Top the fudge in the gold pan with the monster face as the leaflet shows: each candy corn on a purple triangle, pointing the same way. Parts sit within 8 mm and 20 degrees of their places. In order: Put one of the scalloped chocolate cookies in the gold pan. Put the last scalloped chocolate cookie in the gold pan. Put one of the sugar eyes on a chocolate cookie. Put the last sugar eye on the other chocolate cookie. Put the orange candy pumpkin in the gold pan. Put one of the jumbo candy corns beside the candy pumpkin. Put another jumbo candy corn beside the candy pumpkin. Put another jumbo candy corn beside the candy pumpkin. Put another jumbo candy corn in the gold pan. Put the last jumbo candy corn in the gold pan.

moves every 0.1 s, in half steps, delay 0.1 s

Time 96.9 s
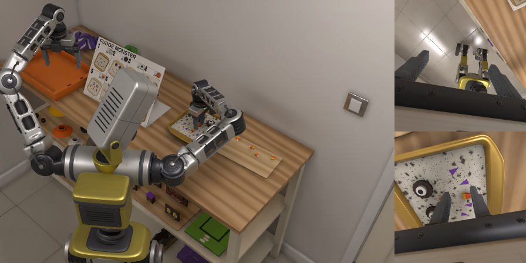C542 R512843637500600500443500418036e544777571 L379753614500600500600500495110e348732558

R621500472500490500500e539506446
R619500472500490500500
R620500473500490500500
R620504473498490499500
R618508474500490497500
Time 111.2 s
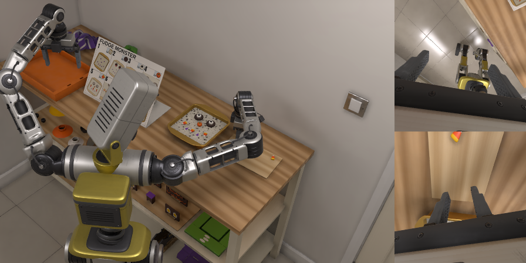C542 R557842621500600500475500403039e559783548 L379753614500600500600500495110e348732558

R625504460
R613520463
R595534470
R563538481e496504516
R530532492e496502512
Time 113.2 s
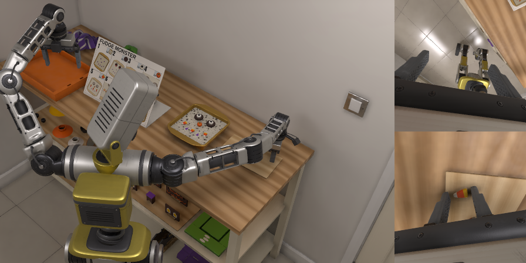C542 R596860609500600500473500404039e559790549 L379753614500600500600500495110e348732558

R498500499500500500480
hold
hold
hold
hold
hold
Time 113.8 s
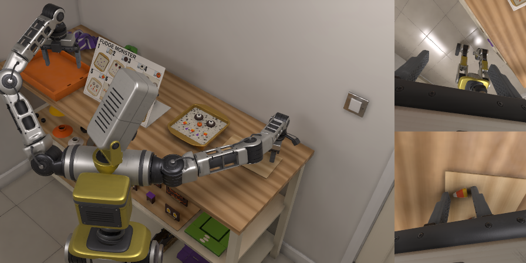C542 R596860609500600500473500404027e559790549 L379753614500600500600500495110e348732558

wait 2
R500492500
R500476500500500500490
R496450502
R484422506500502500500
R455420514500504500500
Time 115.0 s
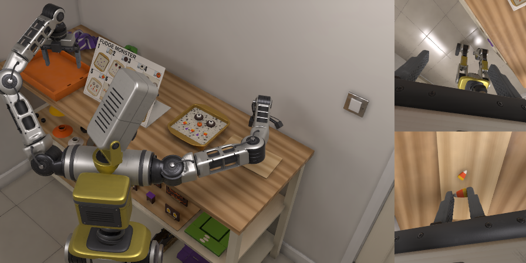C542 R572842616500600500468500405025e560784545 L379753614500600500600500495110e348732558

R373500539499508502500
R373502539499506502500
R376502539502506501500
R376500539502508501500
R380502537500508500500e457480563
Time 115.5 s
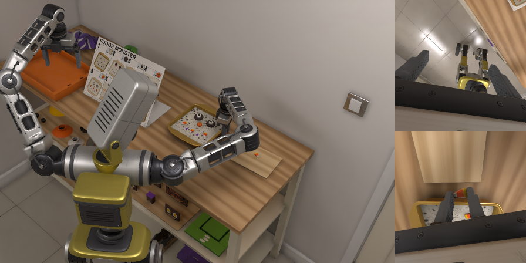C542 R538843626501600500462500407025e555780557 L379753614500600500600500495110e348732558

R388504535500506500500
R413508529502504501500
R446516517500504503500
R474516509
R490508503
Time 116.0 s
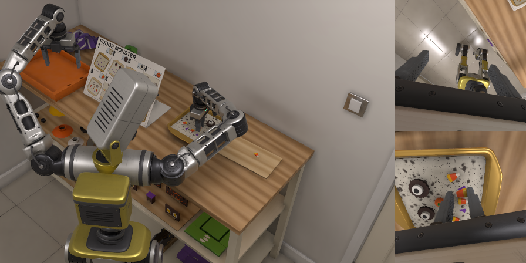C542 R512845634500600500457500410025e544777571 L379753614500600500600500495110e348732558

hold
hold
hold
R502510501
R502520501
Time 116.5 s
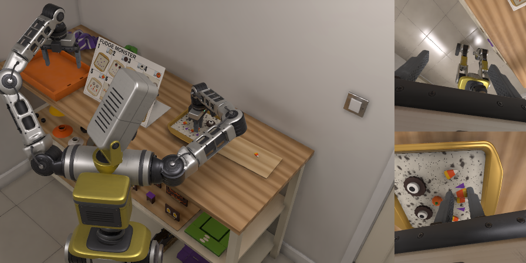C542 R511846634500600500457500410025e544778571 L379753614500600500600500495110e348732558

R502528501
R500526500
R501522498
R500516500
R500510500
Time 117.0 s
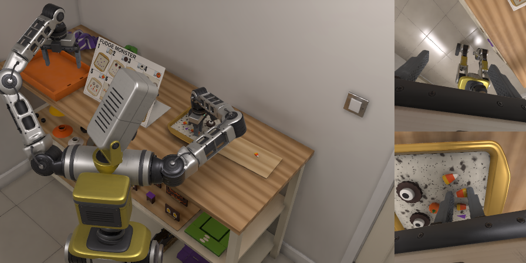C542 R511852634500600500457500410025e543780572 L379753614500600500600500495110e348732558

R500504500500500497514
R500502500500500497508
R500500500500500500500
hold
hold
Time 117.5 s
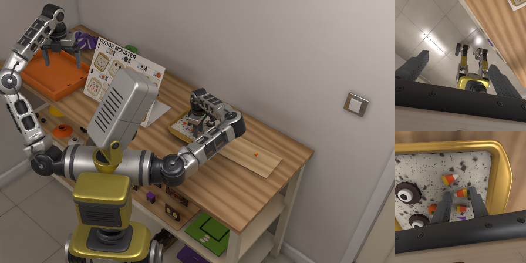C542 R511853635501600500457500410033e543781573 L379753614500600500600500495110e348732558

hold
R500486500
R503472500500502500500
R516456494500518500500
R534450487500538500505
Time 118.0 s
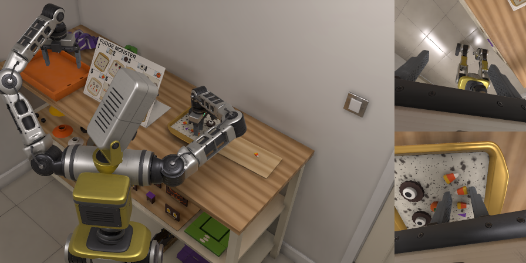C542 R512849634500600500455500411033e543780572 L379753614500600500600500495110e348732558

R553464481500556500500e524480463
R565482478500568500500
R570494474500572500500
R573500474500574500500
R573500474500574500500
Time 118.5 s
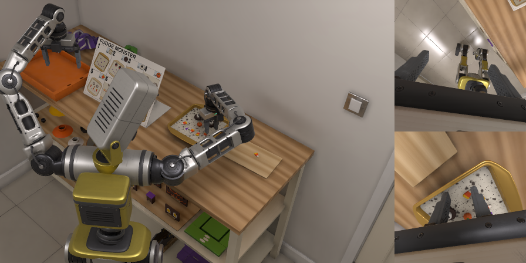C542 R528843629500600500413500450038e550777563 L379753614500600500600500495110e348732558

R572500475500574500500
R572500475500572500500
R573500474501572498500
R571500473500574497500e516504464
R570500474498574499500
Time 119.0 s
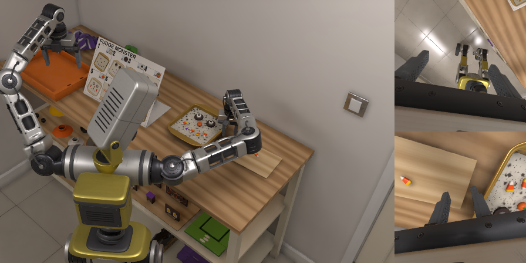C542 R548842622500600501402500517038e557780552 L379753614500600500600500495110e348732558

R572500475500572500500
R573502474500572500500
R570504474500574500500
R569508476500572500500
R564522477500564500500
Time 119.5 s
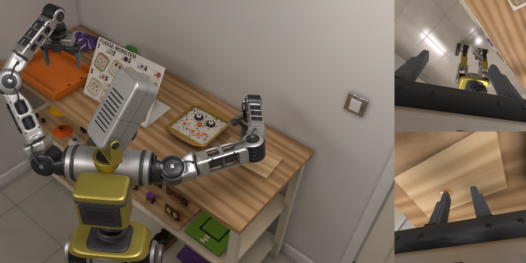C542 R567843615500600500436500577038e560782544 L379753614500600500600500495110e348732558

R556534481498552499500
R539536486500532497500
R522528494501512498500
R508516496
hold
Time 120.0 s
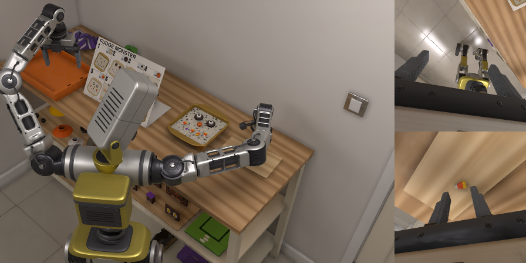C542 R578850611500600500464500593038e561785542 L379753614500600500600500495110e348732558

R500500500
hold
R500502500
R499512502500502500500
R499524502
R500532500500502500500
R500534500500502500500
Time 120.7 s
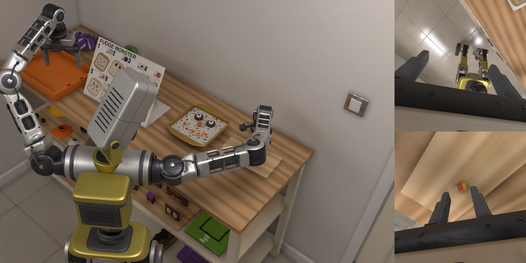C542 R578854611500600500465500594038e561786543 L379753614500600500600500495110e348732558

R500528500
R500520500
R500512500
hold
hold
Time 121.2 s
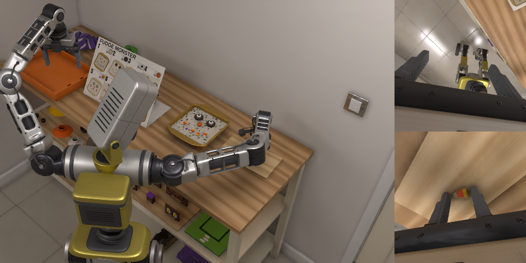C542 R578860611500600500466500594038e561788544 L379753614500600500600500495110e348732558

R500500500
hold
hold
R500500500500500500481
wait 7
R500492500
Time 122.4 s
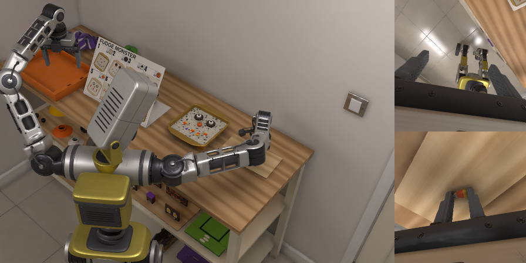C542 R578860612500600500466500594025e561788544 L379753614500600500600500495110e348732558

R500476500500500500490
R493450503500492500500
R483422507500480500500
R457420518500460500500
R419448533497438500500
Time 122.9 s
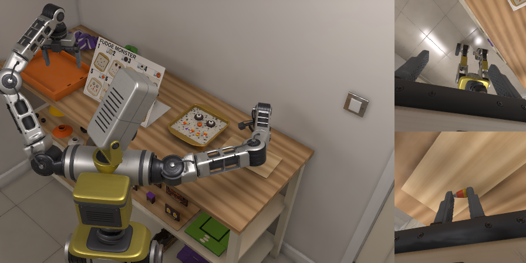C542 R576847613500600501456499590025e561786542 L379753614500600500600500495110e348732558

R393476546497424500500
R385492550499420502500e481480548
R385500547499422502500e476482554
R383500549502422501500e472484556
R383502549502422501500e466486561
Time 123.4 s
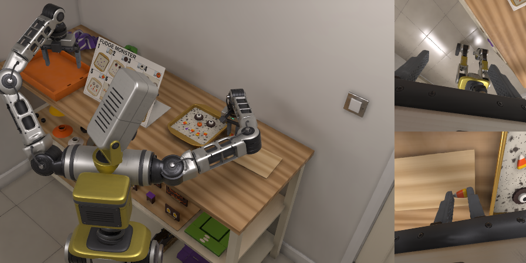C542 R546843624501600499408501539025e557780552 L379753614500600500600500495110e348732558

R383500549500422503500
R383500549499420502500
R383500549500420500500
R387502547502424501500
R397506544502430501500
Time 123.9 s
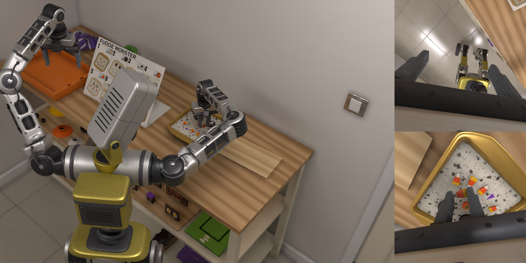C542 R517843636501600499404500472025e544778571 L379753614500600500600500495110e348732558

R419510533502444501500
R449514523500462500500
R476514512500480500500
R492508504
hold
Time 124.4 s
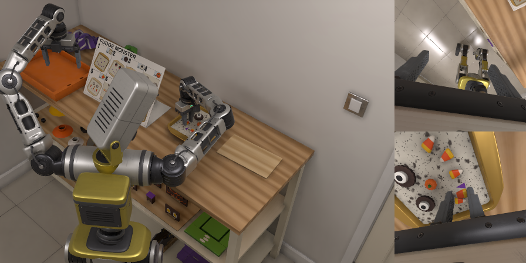C542 R499846644500600500426500433025e533780582 L379753614500600500600500495110e348732558

hold
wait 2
R501510498
R501520498500498503500e502504501
R501528498e502506501
R500526500
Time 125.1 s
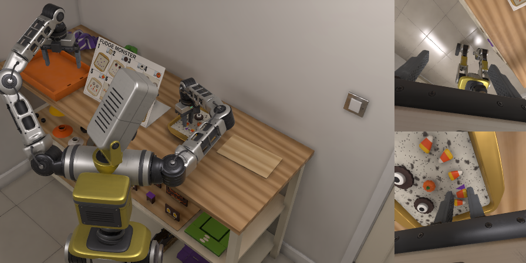C542 R499848644500600500426500432025e533781581 L379753614500600500600500495110e348732558

R500522500
R500516500
R500510500
R500504500500500500514
R499500502500500500508
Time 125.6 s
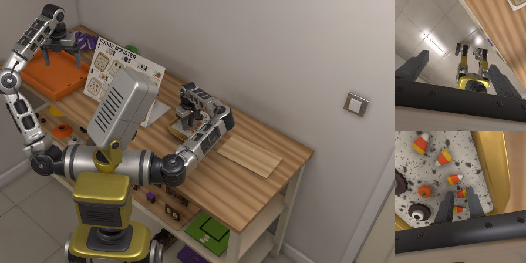C542 R499853644499600500426499432025e533783582 L379753614500600500600500495110e348731558

hold
hold
hold
hold
R500488500
R500470500500500500511
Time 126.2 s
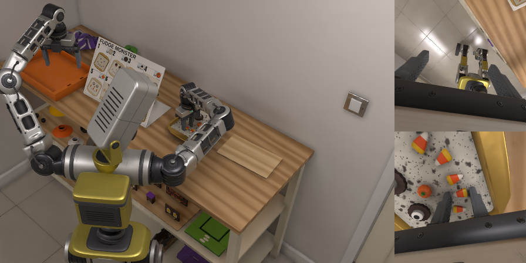C542 R499853644499600500426499432033e533783582 L379753614500600500600500495110e348731558

R500444500
R500422503500500500540
R505404521501500498540
R510402541501500498536
R512420558498500499500
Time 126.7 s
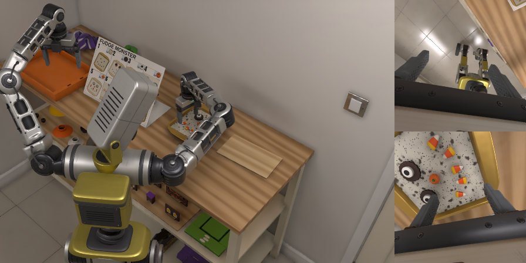C542 R499836646499600500426500432084e532776581 L379752614500600500600500495110e348731558

R512442565
R510464551
R507480532
R504492515
hold
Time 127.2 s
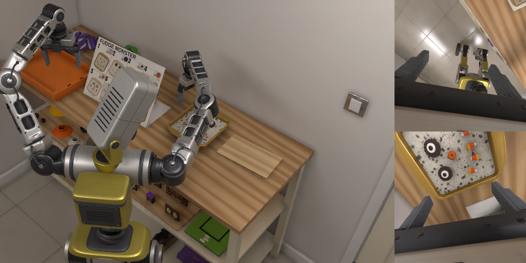C542 R502822659500600499427499432110e516774589 L379753614500600500600500495110e348731558

hold
hold
hold
R502500501
hold
hold
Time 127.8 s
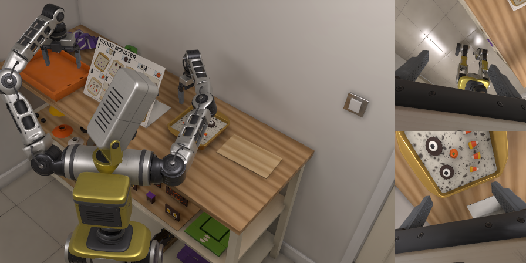C542 R502821660500600500426500432110e515774589 L379753614500600500600500495110e348731558

hold
hold
hold
hold
hold
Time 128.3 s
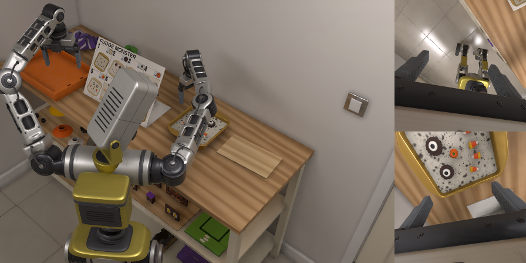C542 R502821660500600500427500432110e515774589 L379753614500600500600500495110e348731558

hold
hold
hold
hold
hold
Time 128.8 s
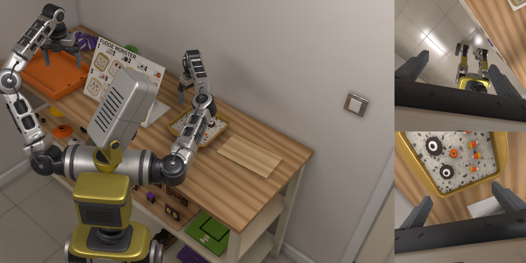C542 R502821660500600500427500432110e515774589 L379753614500600500600500495110e348731558

done
